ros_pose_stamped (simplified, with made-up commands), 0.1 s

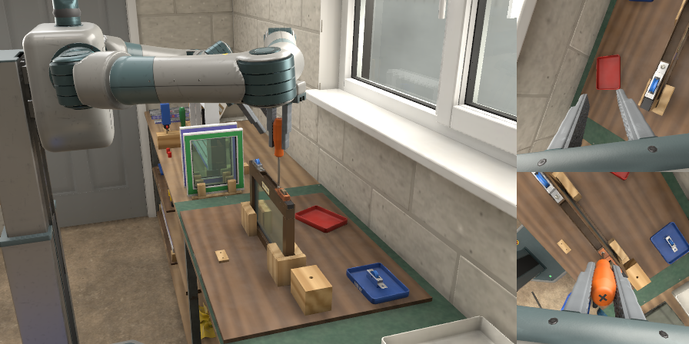R 545 -195 379, -1 0 -100, 67 -74 -1, 27. L 597 67 355, 52 -17 -83, -78 -48 -39, 46. Base. Camera 122 -1388 782, 27 89 -36, 95 -30 -1
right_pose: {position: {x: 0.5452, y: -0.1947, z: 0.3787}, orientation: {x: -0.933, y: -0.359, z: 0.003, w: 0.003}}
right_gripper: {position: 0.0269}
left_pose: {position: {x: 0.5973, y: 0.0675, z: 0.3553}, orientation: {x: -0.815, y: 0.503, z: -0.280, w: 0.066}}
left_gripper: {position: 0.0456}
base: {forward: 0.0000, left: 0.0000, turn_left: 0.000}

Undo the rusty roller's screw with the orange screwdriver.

right_pose: {position: {x: 0.5446, y: -0.1946, z: 0.3787}, orientation: {x: -0.997, y: -0.071, z: 0.002, w: 0.004}}
right_gripper: {position: 0.0171}
left_pose: {position: {x: 0.5972, y: 0.0676, z: 0.3555}, orientation: {x: -0.815, y: 0.503, z: -0.280, w: 0.066}}
base: {forward: -0.0001, left: 0.0000, turn_left: 0.000}
